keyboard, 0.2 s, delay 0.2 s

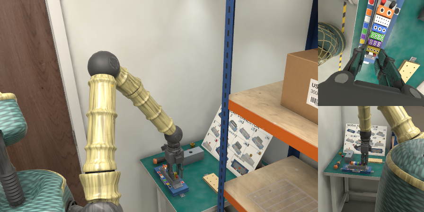R 30 921 1147, 1 100 0, 90 -1 43, 31. Camera 1009, -2 43 90, 100 6 0

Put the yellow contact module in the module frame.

> a1 f1 x31
